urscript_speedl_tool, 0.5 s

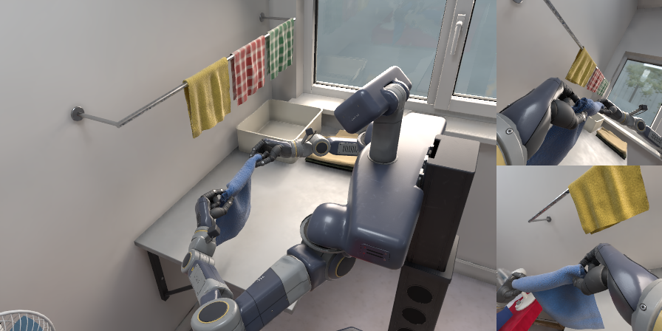R -28 733 1106, -70 29 -65, -71 -36 60, 1, tips 14 36 123, 16 60 125, 7 45 63, -10 43 56, -22 42 51. L -112 727 924, 65 10 75, 62 49 -61, 3, tips 15 -34 124, 16 -59 125, 7 -45 62, -10 -43 56, -22 -41 51. Base. Camera 1808, -4 56 83, 100 7 0

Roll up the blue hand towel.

speedl(in_tool([0.010, -0.011, -0.005, 0.05, 0.05, -0.06]), a=5) # right
rq_move(255) # right
set_thumb([0.000, 0.000, 0.000]) # right
set_index([0.000, 0.000, 0.000]) # right
set_middle([0.000, 0.000, 0.000]) # right
set_ring([0.000, 0.000, 0.000]) # right
set_little([0.000, 0.000, 0.000]) # right
speedl(in_tool([0.000, 0.000, 0.000, 0.00, 0.00, 0.00]), a=5) # left
rq_move(255) # left
set_thumb([0.000, 0.000, 0.000]) # left
set_index([0.000, 0.000, 0.000]) # left
set_middle([0.000, 0.000, 0.000]) # left
set_ring([0.000, 0.000, 0.000]) # left
set_little([0.000, 0.000, 0.000]) # left
set_base([0.000, 0.000, 0.000])
